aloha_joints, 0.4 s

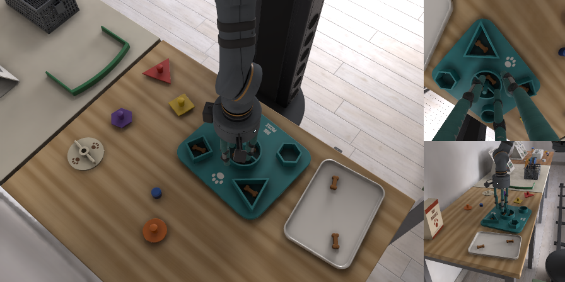R joints 9 -53 58 92 -8 34 130, 512 264 69, 0 1 -100, 99 -10 0, 44. Torso joints 849. Camera 894 525 996, -35 -31 -88, -63 78 -2
[0.158, -0.923, 1.015, 1.601, -0.135, 0.595, 2.270, 0.34, 0.849]

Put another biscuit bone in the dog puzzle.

[0.300, -1.098, 0.854, 1.751, 0.097, 0.395, 2.123, 0.21, 0.849]
